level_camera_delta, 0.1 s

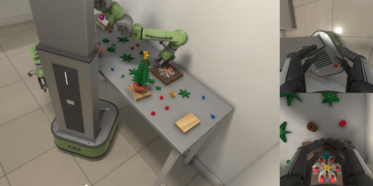R 241 806 1032, -22 94 26, 76 0 65, 3, tips 18 -9 146, 18 9 146, -18 9 147, -18 -9 147. L -515 1111 1000, 17 91 -39, -58 41 71, 50, tips 18 33 147, 18 -33 147, -18 -33 147, -18 33 147. Base. Camera 1630, 10 73 68, 99 -13 0

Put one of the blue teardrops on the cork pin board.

R499497500500500500502t500497500i500503500m500503500r500497500 L500500500500500500501t500500500i500500500m500500500r500500500 B500500500
